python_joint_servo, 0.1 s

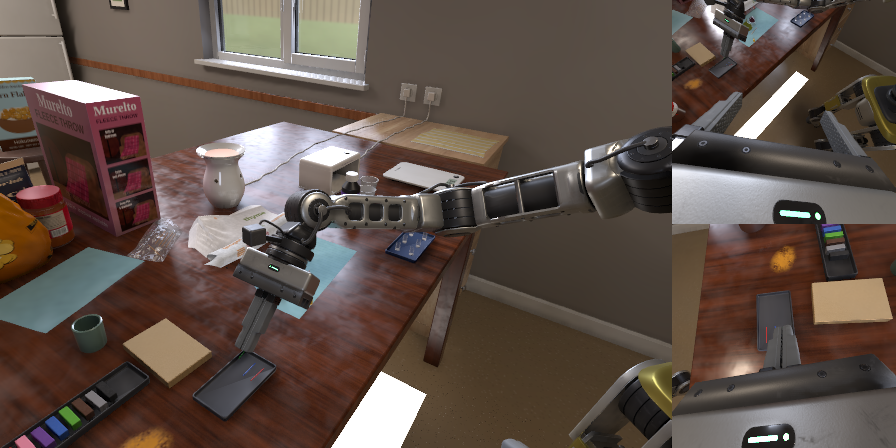R joints 45 42 -33 76 -101 63 -42, 605 -259 37, 50 51 -70, 76 -64 7, 0. L joints 65 39 -36 101 -67 91 -47, 418 89 250, -12 -78 -62, -96 25 -12, 110. Torso joints 436. Camera 601 158 447, -23 -85 -47, -97 23 6
right.servo_j([0.777, 0.742, -0.569, 1.329, -1.771, 1.104, -0.731])
right.gripper.move(0.000)
left.servo_j([1.135, 0.686, -0.629, 1.758, -1.178, 1.585, -0.822])
left.gripper.move(0.110)
torso.move(0.436)

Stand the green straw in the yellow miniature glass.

right.servo_j([0.860, 0.756, -0.622, 1.326, -1.795, 1.219, -0.785])
right.gripper.move(0.002)
